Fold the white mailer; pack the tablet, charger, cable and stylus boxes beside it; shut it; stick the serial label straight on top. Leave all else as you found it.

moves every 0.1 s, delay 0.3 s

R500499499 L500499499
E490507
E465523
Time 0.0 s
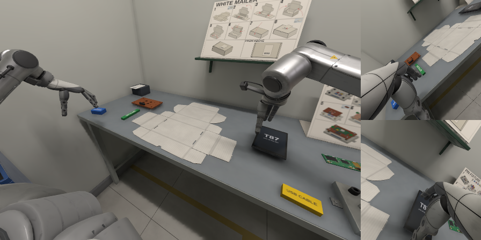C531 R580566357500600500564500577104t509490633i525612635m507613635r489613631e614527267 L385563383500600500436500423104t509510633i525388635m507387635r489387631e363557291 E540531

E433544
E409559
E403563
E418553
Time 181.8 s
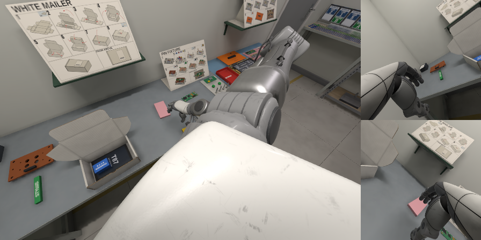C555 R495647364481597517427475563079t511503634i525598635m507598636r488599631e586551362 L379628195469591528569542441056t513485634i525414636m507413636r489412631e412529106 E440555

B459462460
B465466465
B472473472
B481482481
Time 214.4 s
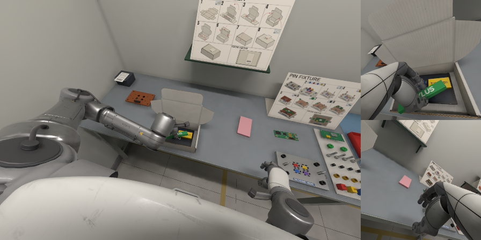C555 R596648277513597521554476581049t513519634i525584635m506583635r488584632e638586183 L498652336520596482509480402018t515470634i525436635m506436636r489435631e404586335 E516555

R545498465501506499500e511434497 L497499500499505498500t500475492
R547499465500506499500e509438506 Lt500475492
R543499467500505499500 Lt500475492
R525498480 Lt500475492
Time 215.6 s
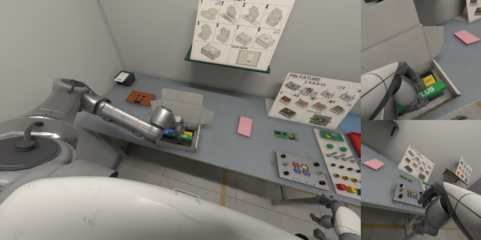C555 R632647251517597519564474572049t513519634i525584635m506583635r488584632e646540181 L501652335517594472477476406018t515470634i525436635m506436636r489435631e400579336 E516555

R497499500 Lt499475492
L498500499t499475492
Lt499475492
Lt499475492
Lt499475492
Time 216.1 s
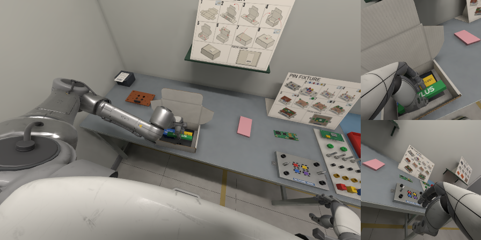C555 R631647251517597519564474572049t513519634i525584635m506583635r488584632e646541180 L501652335517594472477476406018t515470634i525436635m506436636r489435631e400579336 E516555

L498505499t499475492
L497518499t499475492
L496528499500501500500t499475492
L497530499t499475492e502515494
L498530499t498475492e504516494
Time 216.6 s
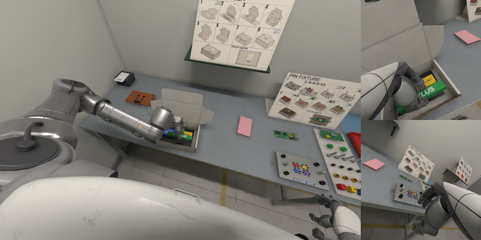C555 R631647251517597519564474572049t513519634i525584635m506583635r488584632e646541180 L501653335517594472477476406018t515470634i525436635m506436636r489435631e400580335 E516555

L499530499t498475492e504517493
L499528499t498475492
L499520499t498475492
L498511499t498475492
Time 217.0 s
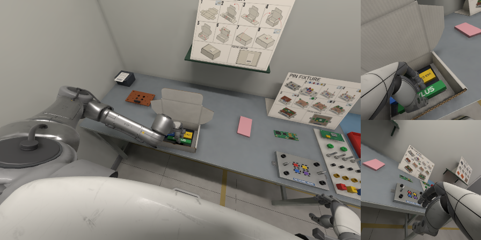C555 R631647251517597519564474572049t513519634i525584635m506583635r488584632e646541180 L500666335516594471477475406018t515470634i525436635m506436636r489435631e401587332 E516555

Lt498475492
L498503500t498474491
L499503500t498474491
Lt498473491m500507497
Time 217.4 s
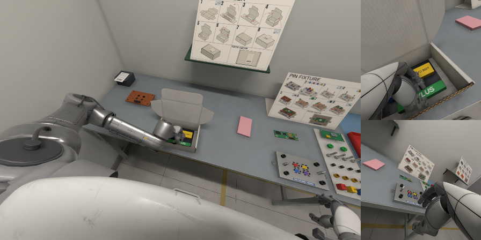C555 R631647251517597519564474572049t513519634i525584635m506583635r488584632e646541181 L500675335516594471476476406018t515471634i525436635m506436635r489436631e402592330 E516555

Lt498473491r500499501
Lt498473491m500506498
Lt499485496i499507498m500503499
Lt500499500i500501500m500501500r500500499
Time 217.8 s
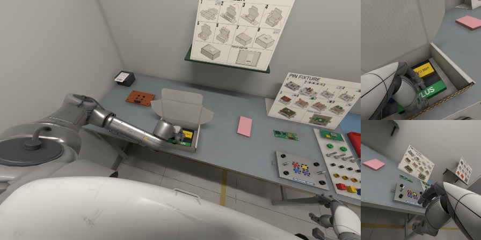C555 R631647251517597519564474572049t513519634i525584635m506583635r488584632e646541181 L500675335516595472477476406018t515472634i525437635m507437634r489437630e402592330 E516555

Lt500501500i500499500m500499500r500499500
hold
Lt500499500i500498500m500498501r500497501
Li500498500m500497501
Lt500502499i500495500m500493501r500493501
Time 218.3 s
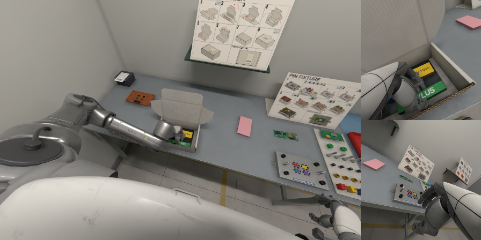C555 R631647251517597519564474572049t513519634i525584635m506583635r488584632e646541181 L500676335516595472477476406022t514475635i525437635m507438634r489437630e402592330 E516555

Li500492500m500487501r500490501
Lt500501499m499485502r500488502
Lt500499500i500495501m499486503r500486503
L498499499i500496501m500487504r499486503
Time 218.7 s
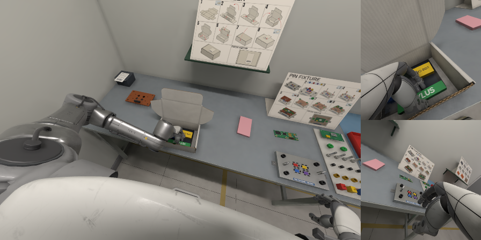C555 R631647251517597519564474572049t513519634i525584635m506583635r488584632e646541181 L500676335516595472477476406027t514476634i525431635m507434633r489435629e402593330 E516555

L498494500i500498501r499486503
L499483500m500490503r499489503
L499466500i500501500m500495502e497479510
L499453499t500499500m500505499r500505500e496470514
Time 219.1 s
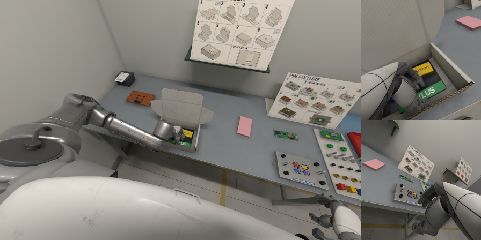C555 R631647251517597519564474572049t513519634i525584635m506583635r488584632e646541181 L500675335516595472477476406033t515474634i525426636m506425634r489425630e402592330 E516555

L499449499t500498500m500508498r501508499
L499459499m500507499r501507499
L499479499
L499494499
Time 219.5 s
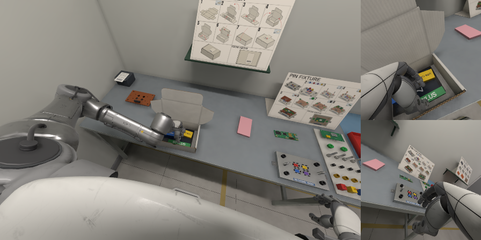C555 R631647251517597519564474572049t513519634i525584635m506583635r488584632e646541180 L500659335517595472477476406035t515474634i525426636m506421636r488420632e400584333 E516555

hold
hold
Rt499497500i500503500m500503500r500503500 L474499507t499503500i500496499m500497499r500497500
Rt499493500i500506500m500507500r500507500 L449499514t499507500i500493499m500493499r500493500e457472480
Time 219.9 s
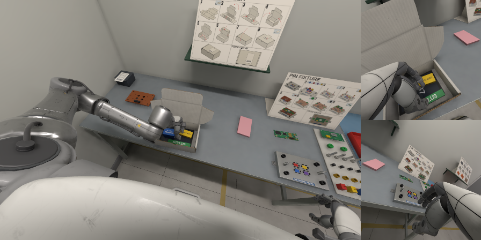C555 R631647251517597519564474572049t513519634i525584635m506583635r488584632e646541180 L500651335516594472477476406031t515473634i525426636m506426636r489425632e399578335 E516555

Rt498490500i500509500m500510500r500510500 L439499516t498509500i500490500m500490500r500490500e452464475
Rt498490500i500510500m500510500r500510500 L440500516t498510500i500489500m500489500r500490500e458466473
L442500516t498511500i500489500m500489500r500490500e462467471
L446499515t498511500i500489500m500489500r500489500e470469473
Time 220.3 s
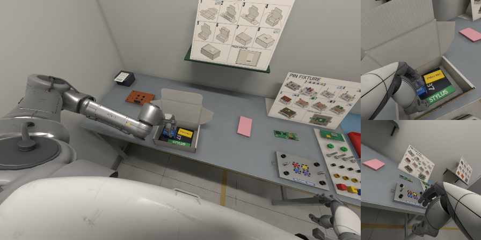C555 R631647251517597519564474572058t513514634i525588635m506588635r488589632e646540180 L486651339516595472477476406041t514478634i525421635m506421635r489420632e389572331 E516555

L466499509t499509500i500491500m500491500r500491499e483479484
L488500502
Lr500498500
L501499500
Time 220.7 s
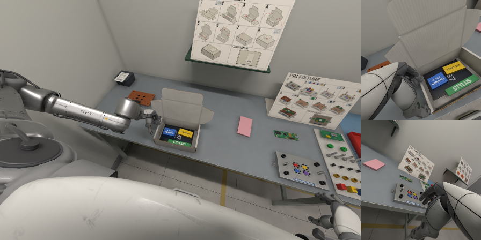C555 R632647251517597519564474572074t511506634i525596635m506596635r488597632e646540181 L463651346516594472477476406069t512491634i525407635m506406635r489406632e372557319 E516555

hold
hold
hold
hold
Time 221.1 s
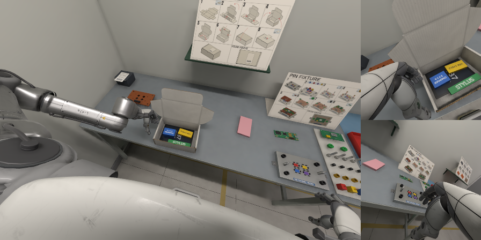C555 R631647251517597519564474572075t511506634i525596635m506596635r488597632e646540180 L462651347516594471477476406076t511495634i525403635m506403635r489403631e371555317 E516555

hold
B496500500
L500499499 B483499500
B468498501
B460498501
B461498501
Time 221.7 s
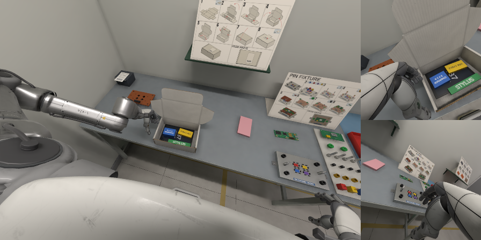C555 R631647251517597519564475572075t511506634i525596635m506596635r488597632e646540180 L462651346516594471477475406076t511495634i525403635m506403635r489403632e371555317 E516555

B470498501
hold
hold
hold
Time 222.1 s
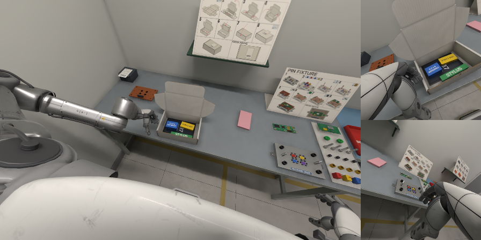C555 R631647251517597520564474572075t511506634i525596635m506596635r488597632e646540182 L462650346516595472477476406076t511495634i525403635m506403635r489403632e371555318 E516555

hold
hold
hold
hold
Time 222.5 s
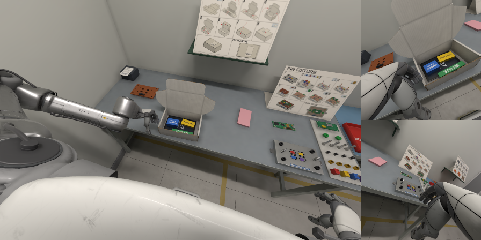C556 R631647251517597519564475572075t511506634i525596635m506596635r488597632e646540179 L462651346516594471477475406076t511495634i525403635m506403635r489403632e371555316 E516555

hold
hold
hold
R491492521502499503500 L508477507501499499500
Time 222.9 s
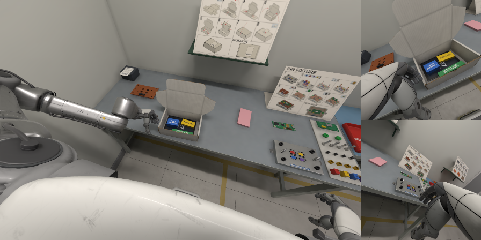C555 R632647251517597520564474572075t511506634i525596635m506596635r488597632e646540181 L462650347516595472477476406076t511495634i525403635m506403635r489403632e371555318 E516555

R483485544504498507500 L516454515503498498500
R481482554504498508500 L520446519503499499500
R481483554504498508500 L520447520503499499500
R481482553505498509500e505528514 L520447520503498498500e508473512
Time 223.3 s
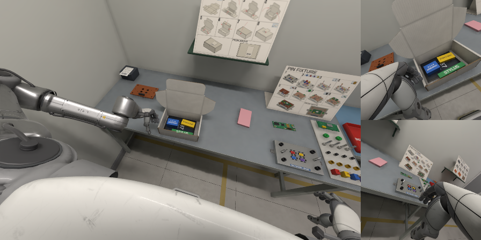C555 R630646255515597521564475572075t511506634i525596635m506596635r488597632e646541181 L463647348517594472477476406076t511495634i525403635m506403635r489403632e372554318 E516555

R480482553505498509500e505530519 L519447519503498498500e510473510
R479482553505498508500e505535524 L520447518503499498500e512475511
R480482553505498508500e504535529 L520447518503499499500
R481482553505498508500e503534533 L519448519503499499500
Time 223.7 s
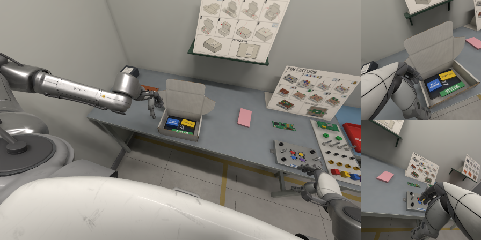C555 R621639279502596526565479573075t511506634i525596635m506596635r488597632e648552185 L472624357520595477479481404076t511495634i525403635m506403635r489403632e374542322 E516555

R481482553505498508500e502532537 L520448520503498498500
R480482553505498508500e500531541 L522450521503498498500
R480483552505499508500e498529543 L524455524504498498500
R479483553505499509500e496527545 L531467530505498497500
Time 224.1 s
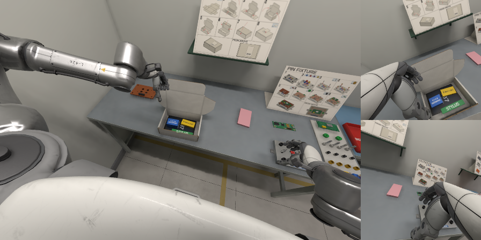C555 R612631303489594532566483573075t511506634i525596635m506596635r488597632e650567197 L481601366523596482481486403076t511495634i525403635m506403635r489403632e380531327 E516555

R477484552506498509500e493525545 L536484535506497497500
R473487550506497510500e489526544 L538503537506496497500
R468489547507497512500e486527542 L537518537506497496500
R462491542507498513500e481530539 L535527535506497496500
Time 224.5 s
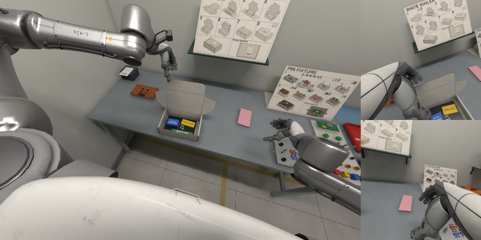C555 R603624327476589538566487574075t511506634i525596635m506596635r488597632e649579216 L493582378526596488484492402076t511495634i525403635m506403635r489403632e389525333 E516555

R457494538508498514500e476534536 L534531533507497496500
R453497534509497515500e472537531 L534533533507496497500
R451500530509497515500e468538527 L531531530506496497500
R449501528509497516500 L519520518
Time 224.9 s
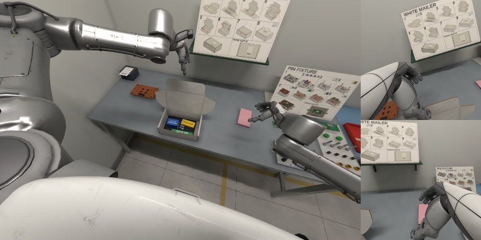C555 R586619350457578545564492576075t511506634i525596635m506596635r488597632e641595238 L512589396532595497489501401076t511495634i525403635m506403635r489403632e409537346 E516555

R448502527509497516500 L505508504
R448502526508497516500e455536521 L498501498502500499500
R451502524508497515500e456531519
R470502515505499509500
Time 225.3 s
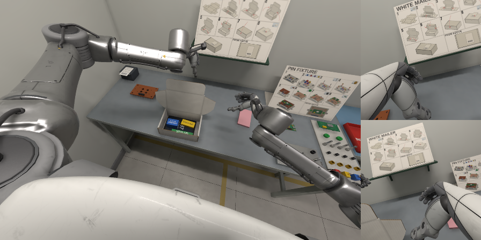C556 R566618363440563550562496578075t511506634i525596635m506596635r488597632e630607246 L523599407534594504492507401076t511495634i525403635m506403635r489403632e418545350 E516555

R490502505502500503500
hold
hold
hold
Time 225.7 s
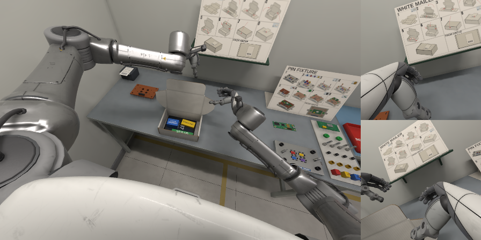C555 R547618373428545552559500581075t511506634i525596635m506596635r488597632e614619254 L523600407535594505492508401076t511495634i525403635m506403635r489403632e419546350 E516555

hold
hold
hold
R501499499
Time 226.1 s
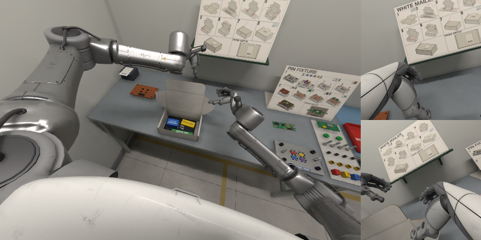C555 R547618374428544553559500581075t511506634i525596635m506596635r488597632e613619254 L523600407535594505492508401076t511495634i525403635m506403635r489403632e418546350 E516555

R502499498
R501499498
hold
hold
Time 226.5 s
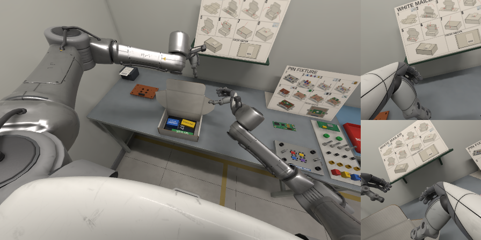C555 R547618374428544553559500581075t511506634i525596635m506596635r488597632e613619253 L523600407535594505492508401076t511495634i525403635m506403635r489403632e418546350 E516555

R491506512 L504507492
R483513525 L507515484500499500500
R478516529 L505520483
R478515526500500500500 L502519485
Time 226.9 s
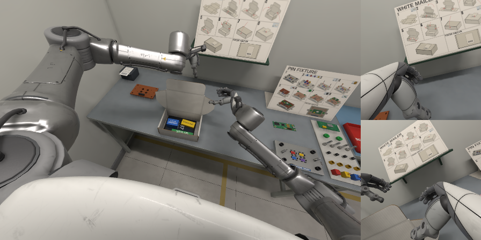C555 R547619374428544553559500581075t511506634i525596635m506596635r488597632e613619253 L523600407535594505492508401076t511495634i525403635m506403635r489403632e418546350 E516555

R485510516e483501516 L500512490
R494504506e493499508 L499502493
L498497486
R501499499 L496496478
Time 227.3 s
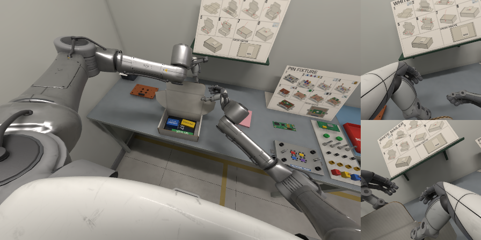C556 R538625386427544552558500581075t511506634i525596635m506596635r488597632e602622262 L525608400535594505493508401076t511495634i525403635m506403635r489403632e419552349 E516555

L494500473e491501497
R500500500500500500500t501504500 L494506473t500503499e492503497
Rt501507500 L494512476500500500500e494508497
Rt501509500 L495516479502500500500t499505499
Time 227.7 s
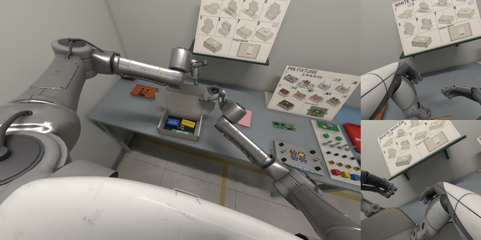C555 R537626387427544552558500581079t510501634i525596635m506596635r488597632e601622264 L523608394535594506493509401073t512492634i525403635m506403635r489403632e417553349 E516555

Rt502509500 L496519482503499500500t499507500
R503499501t502510500 L497520486504499500500t499509500
R519495495 L498520490504499500500t498511500
R537492490t501509500 L499518494504499500500t498512499
